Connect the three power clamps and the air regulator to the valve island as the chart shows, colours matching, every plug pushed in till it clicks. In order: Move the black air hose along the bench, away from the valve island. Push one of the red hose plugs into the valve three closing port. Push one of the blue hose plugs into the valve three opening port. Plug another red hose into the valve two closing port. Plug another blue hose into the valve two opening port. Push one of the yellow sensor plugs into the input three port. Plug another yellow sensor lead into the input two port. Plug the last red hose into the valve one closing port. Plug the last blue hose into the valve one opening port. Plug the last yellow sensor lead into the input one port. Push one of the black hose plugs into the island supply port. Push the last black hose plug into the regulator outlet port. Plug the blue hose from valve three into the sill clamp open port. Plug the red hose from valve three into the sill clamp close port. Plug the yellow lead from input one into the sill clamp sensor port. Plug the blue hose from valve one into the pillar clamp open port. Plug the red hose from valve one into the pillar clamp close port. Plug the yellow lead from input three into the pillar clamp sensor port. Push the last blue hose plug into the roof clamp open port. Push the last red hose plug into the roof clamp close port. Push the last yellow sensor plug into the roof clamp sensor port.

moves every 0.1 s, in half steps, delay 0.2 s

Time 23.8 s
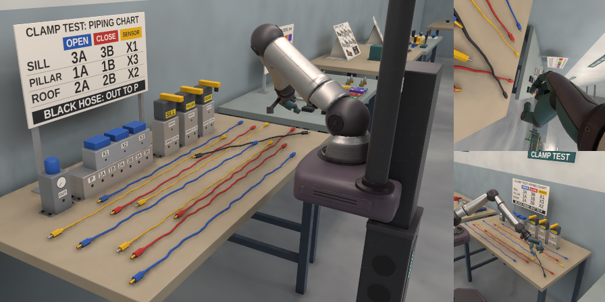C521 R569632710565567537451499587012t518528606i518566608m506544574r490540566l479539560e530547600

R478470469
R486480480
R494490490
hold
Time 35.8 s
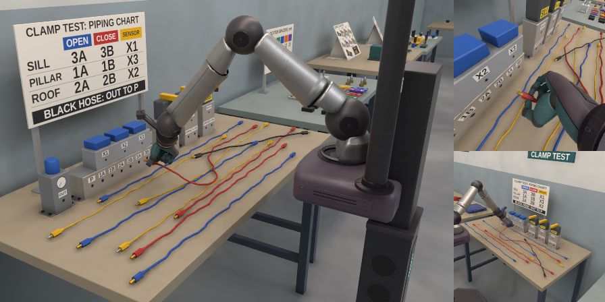C521 R440652606454588506531510594003t519534606i518558607m507546563r490543556l478542551e511537554

R500532585495520491500
R493530568496512493500
R492524546497506495500
R494516531
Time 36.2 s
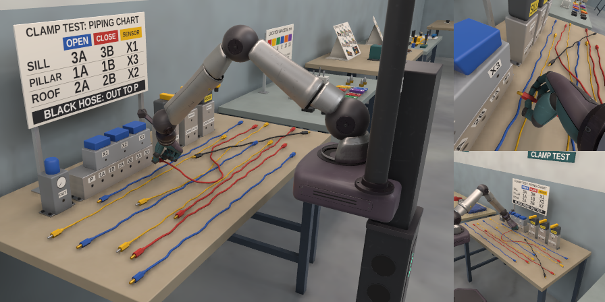C521 R442657622461591510546510588003t519534606i518558607m507546563r490543556l478542551e509544566

R496508518500502500500
hold
hold
hold
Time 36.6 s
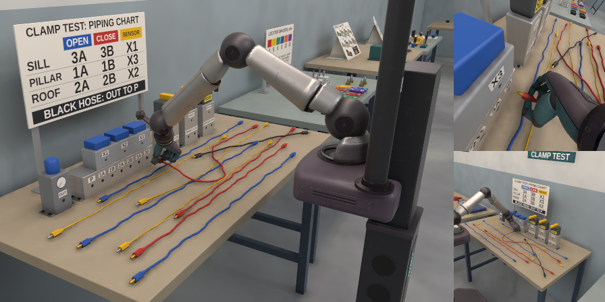C521 R441660627463592510548510587003t519534606i518558607m507546563r490543556l478542551e508550571

R503498501500500500500
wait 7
R500498500500498500500
R498498501500496500500
R495498503500492500500
R493496504499490503500
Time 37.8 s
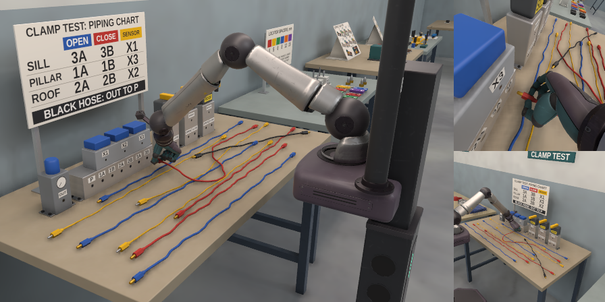C521 R440660628463592510548510587003t519534606i518558607m507546563r490543556l478542551e508550571

R489496509499490503500
R485496511
R485498511
R486498508
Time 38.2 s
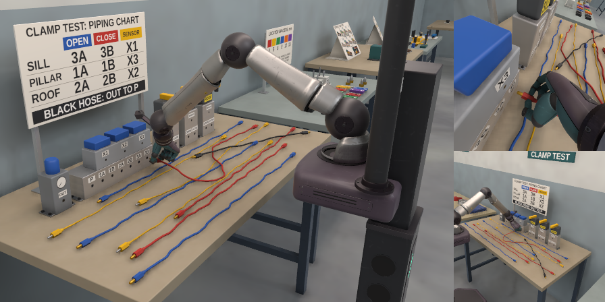C521 R438660628461592508544510589003t519534606i518558607m507546563r490543556l478542551e508550572

R490498506
R491498505
R492498507e495512498
R494498506
